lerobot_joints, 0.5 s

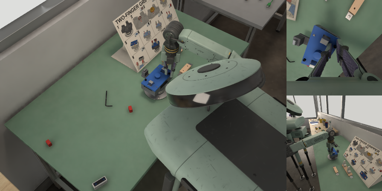R joints 103 105 -68 119 -66 100 70, 518 -245 117, 0 0 -100, -75 -66 0, 13. Torso joints 609. Base. Camera -106 454 1173, 45 -39 -80, -65 -76 0
{"j1.pos": 103.3, "j2.pos": 105.1, "j3.pos": -68.4, "j4.pos": 119.5, "j5.pos": -65.9, "j6.pos": 100.5, "j7.pos": 70.0, "grip.pos": 11, "t1.pos": 609.0, "forward.pos": 0.0, "left.pos": 0.0, "turn_left.pos": 0.0}

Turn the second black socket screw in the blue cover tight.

{"j1.pos": 103.5, "j2.pos": 105.4, "j3.pos": -68.3, "j4.pos": 119.7, "j5.pos": -65.5, "j6.pos": 100.3, "j7.pos": 32.6, "grip.pos": 6, "t1.pos": 608.2, "forward.pos": -0.1, "left.pos": -0.2, "turn_left.pos": 0.0}
